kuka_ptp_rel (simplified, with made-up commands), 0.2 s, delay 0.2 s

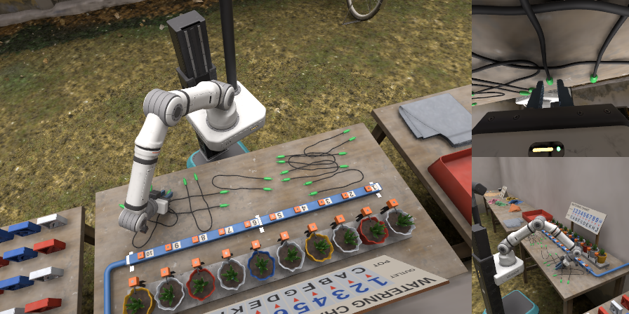R joints 59 47 85 -6 93 -7, 280 -407 23, -46 54 -70, -76 -66 -1, 24. Torso joints 407. Base. Camera 802 -364 969, -45 26 -85, 56 83 -5

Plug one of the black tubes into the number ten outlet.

PTP_REL {A1 -0.04, A2 0.06, A3 0.06, A4 0.02, A5 -0.08, A6 0.05}
GRIP(0.3)
